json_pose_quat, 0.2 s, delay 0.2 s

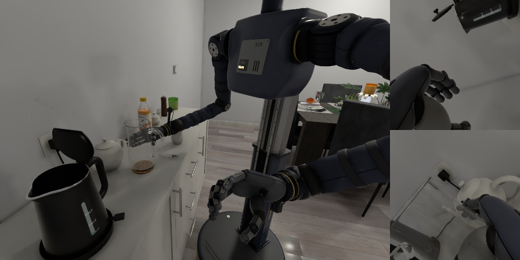R 478 -246 138, 69 71 -12, 72 -70 -2, 96, tips 13 -13 122, 20 111 122, 3 106 125, -13 109 120, -29 107 101. L 479 318 221, 90 42 -14, -44 86 -26, 46, tips 15 -16 124, 21 -78 125, 4 -77 125, -12 -78 122, -28 -80 109. Camera 660 476 498, -50 -77 -39, -85 53 2
{"right": {"position": [0.478, -0.246, 0.138], "rotation": [0.265, -0.692, -0.285, -0.608], "gripper": 0.096, "thumb": [0.013, -0.013, 0.122], "index": [0.020, 0.111, 0.122], "middle": [0.003, 0.106, 0.125], "ring": [-0.013, 0.109, 0.120], "little": [-0.029, 0.107, 0.101]}, "left": {"position": [0.479, 0.318, 0.221], "rotation": [0.654, -0.257, 0.710, 0.056], "gripper": 0.046, "thumb": [0.015, -0.016, 0.124], "index": [0.021, -0.078, 0.125], "middle": [0.004, -0.077, 0.125], "ring": [-0.012, -0.078, 0.122], "little": [-0.028, -0.080, 0.109]}}

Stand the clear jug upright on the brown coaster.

{"right": {"position": [0.478, -0.246, 0.128], "rotation": [0.265, -0.689, -0.284, -0.612], "gripper": 0.091, "thumb": [0.019, 0.032, 0.126], "index": [0.019, 0.085, 0.129], "middle": [0.005, 0.091, 0.126], "ring": [-0.013, 0.106, 0.121], "little": [-0.029, 0.105, 0.101]}, "left": {"position": [0.478, 0.319, 0.221], "rotation": [0.654, -0.257, 0.709, 0.056]}}
